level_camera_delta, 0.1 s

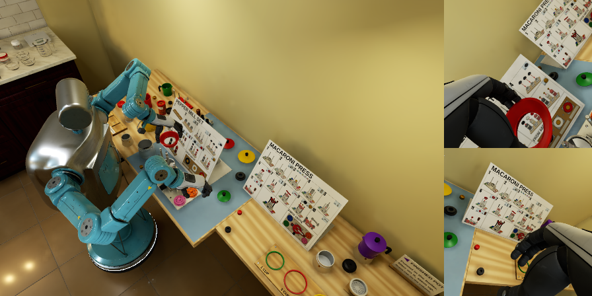R -100 874 553, 0 100 0, 98 0 18, 44, tips 15 17 124, 24 76 125, 6 76 125. L -238 889 856, 1 100 0, -92 0 -39, 84, tips 15 3 125, 24 -96 126, 6 -96 125. Base. Camera 1199, 0 75 67, 100 0 0

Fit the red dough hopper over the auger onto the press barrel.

R500501500500500500501t500501500i500500500m500500500 L483513471500497500485t500491501i499503501m500505500 B500500500
